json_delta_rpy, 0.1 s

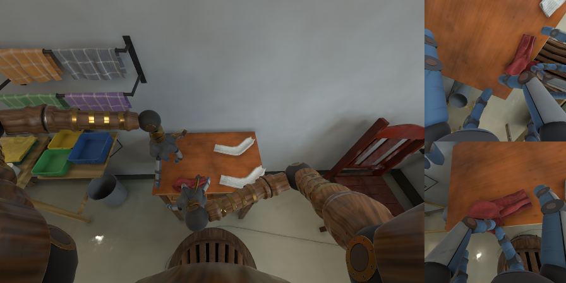R 382 113 28, 59 23 -78, -61 -51 -61, 0, tips 0 -13 177, 116 0 177, 0 7 176, -118 0 176. L 512 202 128, -2 -8 -100, -27 -96 8, 28, tips 0 24 179, 146 0 157, 0 -24 179, -144 0 160. Base. Head 0 55. Camera 100 -7 861, 58 0 -81, 0 -100 0

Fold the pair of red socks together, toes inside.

{"right": {"position": {"x": 1.5, "y": 0.8, "z": 3.4}, "rotation": {"roll": 0.2, "pitch": 0.0, "yaw": 0.7}, "ring": {"ring_x": 1.4, "ring_y": 0.0, "ring_z": 0.1}}}
